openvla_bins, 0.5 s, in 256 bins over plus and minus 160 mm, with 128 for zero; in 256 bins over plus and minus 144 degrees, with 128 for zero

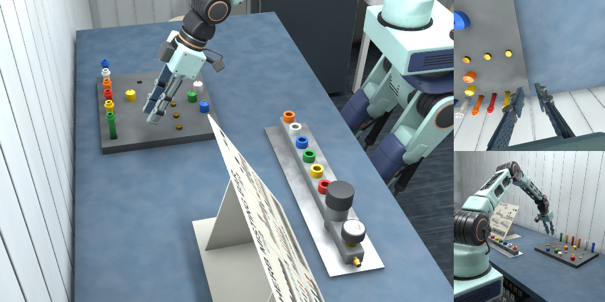R -169 -94 1281, -49 76 43, 33 61 -72, 30. Base. Camera 834, -1 -78 -62

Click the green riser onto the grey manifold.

77 131 150 126 130 134 56 128 128 128
